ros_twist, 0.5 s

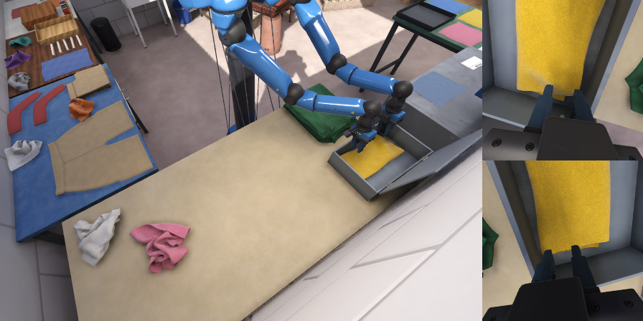R 691 -15 918, 18 -3 -98, 97 -18 18, 27. L 725 166 918, 18 -3 -98, -97 18 -18, 29. Base. Camera 779 -780 1792, -41 32 -85, 68 73 -6

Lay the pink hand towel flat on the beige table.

right_twist: {linear: {x: 0.005, y: -0.002, z: 0.062}, angular: {x: -0.01, y: -0.06, z: 0.00}}
right_gripper: {position: 0.030}
left_twist: {linear: {x: 0.005, y: -0.002, z: 0.063}, angular: {x: -0.02, y: -0.03, z: 0.00}}
left_gripper: {position: 0.029}
cmd_vel: {linear: {x: 0.000, y: 0.000}, angular: {z: 0.000}}
